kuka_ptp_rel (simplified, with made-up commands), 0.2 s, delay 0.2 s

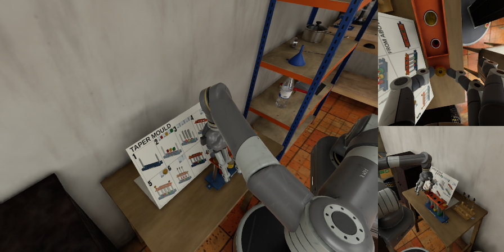R joints -71 84 -95 120 39 115 126, 482 74 189, -9 -3 -100, -84 54 7, 27, tips 0 -27 175, 30 95 176, 0 23 177, -30 95 176. Torso joints 819. Base. Camera 380 552 822, 30 -65 -69, -91 -41 -1

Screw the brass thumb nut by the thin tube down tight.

PTP_REL {A1 -1.11, A2 -4.82, A3 2.85, A4 -0.09, A5 -0.57, A6 -7.82, A7 -16.97}
GRIP(31.8)
SET_index({index_x 0.0, index_y 10.7, index_z -5.6})
SET_middle({middle_x 0.0, middle_y 0.9, middle_z 0.6})
SET_ring({ring_x 0.0, ring_y 10.7, ring_z -5.6})
